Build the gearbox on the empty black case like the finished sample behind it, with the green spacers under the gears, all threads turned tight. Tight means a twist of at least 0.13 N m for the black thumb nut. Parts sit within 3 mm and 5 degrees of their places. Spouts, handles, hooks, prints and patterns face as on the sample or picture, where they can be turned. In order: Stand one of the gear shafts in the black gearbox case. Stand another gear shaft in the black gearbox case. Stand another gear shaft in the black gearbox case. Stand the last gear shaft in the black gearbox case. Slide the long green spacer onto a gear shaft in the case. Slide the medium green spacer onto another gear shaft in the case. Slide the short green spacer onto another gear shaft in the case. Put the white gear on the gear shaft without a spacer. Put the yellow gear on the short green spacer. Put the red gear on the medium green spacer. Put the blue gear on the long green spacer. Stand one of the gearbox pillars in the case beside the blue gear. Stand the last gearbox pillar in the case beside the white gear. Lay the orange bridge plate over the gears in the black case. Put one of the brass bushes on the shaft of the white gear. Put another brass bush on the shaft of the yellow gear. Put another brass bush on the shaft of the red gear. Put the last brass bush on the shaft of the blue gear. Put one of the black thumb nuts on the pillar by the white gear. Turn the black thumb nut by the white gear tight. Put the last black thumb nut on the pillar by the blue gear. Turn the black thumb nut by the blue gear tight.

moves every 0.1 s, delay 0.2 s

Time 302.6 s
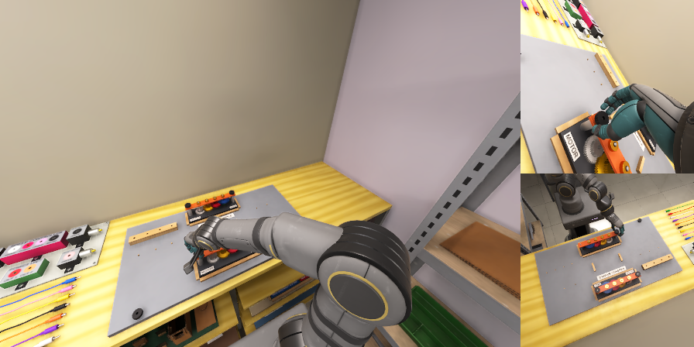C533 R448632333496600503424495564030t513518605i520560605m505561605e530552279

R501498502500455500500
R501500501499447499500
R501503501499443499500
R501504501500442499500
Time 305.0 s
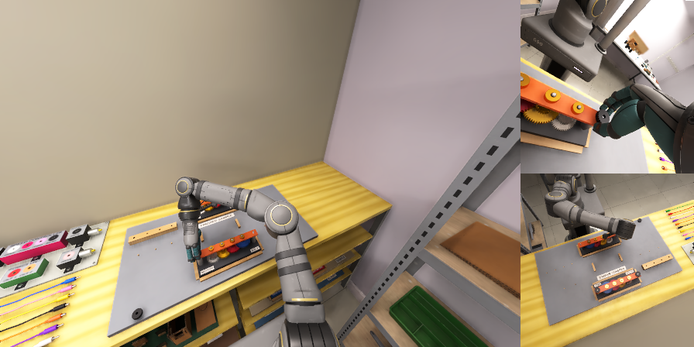C533 R448631333500600495509495401020t513523605i520555606m505556606e514592332

Rt500506498i499497499m500497498
Rt501510497i499494498m500496497
R501500501500502500500t501511497m500495498
R501499501500509500500
R501499500501518500500
R501499500501532500500
R501499500500545500500t501509498
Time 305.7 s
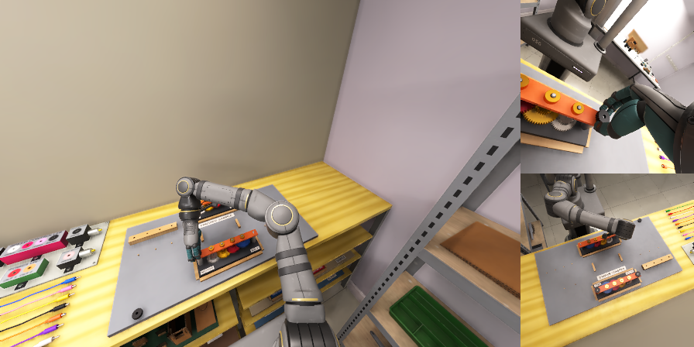C533 R448631334500600495504495400018t513525604i520555605m505555605e517591332

R502499500500558500500
R502499499500566501500
R502498499500571501500
R502498499499573501500t508509498i499494499
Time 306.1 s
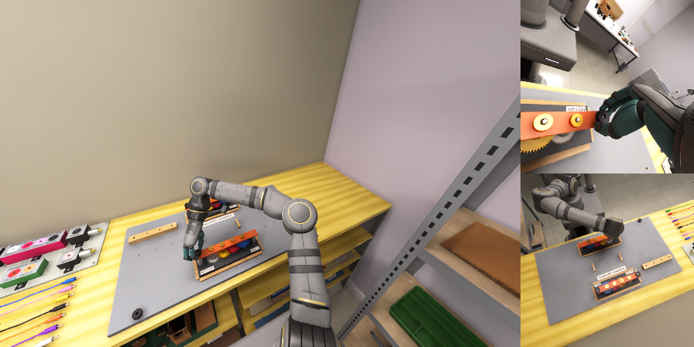C533 R448631333498600497451496413018t509524604i520555605m506555605e534585327

R502498499499574501500t507508498
R502499498499573501500t507508498i499492498m500497499
R502501498499568500500m500498500
R501502498499562500500t505503500e466451415
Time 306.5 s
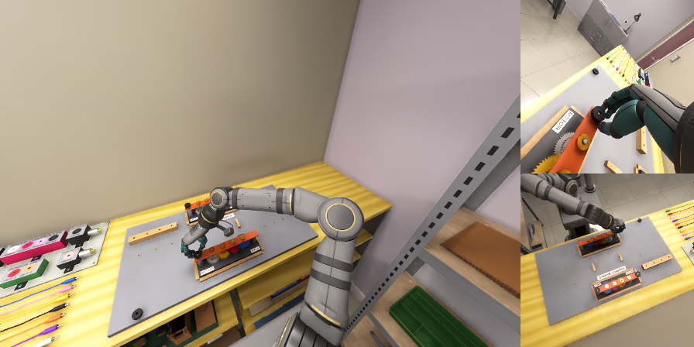C533 R448630333496600500402496480008t508531602i520552605m505551603e545566306

R501504498499557500500e461466427
R500504498500552500500i500498500m500499500e462479443
R499505498499549500500t503501500i500498500m500498500e466488459
R498504498499548500500
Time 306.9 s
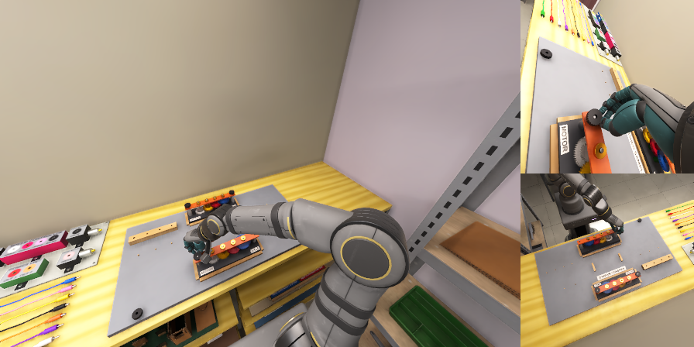C533 R449630334496600503419495558000t510537601i519548603m505549603e533553281

R498504498500551500500i500498500m500498500
R497502498501550500500t505498502
R496502498502538500500m500497499
R496502498501521500500i500499500
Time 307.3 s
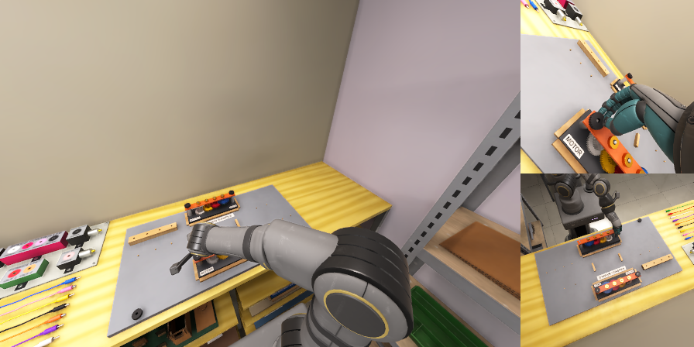C533 R449631333498600502457497590000t507541599i519546604m505549604e523551274

R497502498t506497503i500498500m499496499
Rm499495499
hold
R499500500500500500500t505496502i499498500m500494498
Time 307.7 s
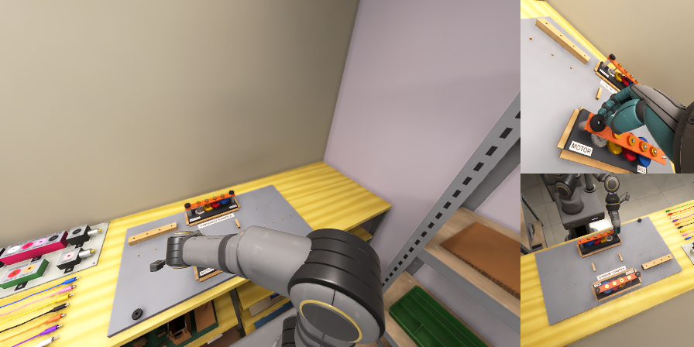C533 R449631334498600504482496598000t508543599i520545604m505550605e519551274

Rt505497502m500493498
hold
hold
R498500498t505498501i500498499
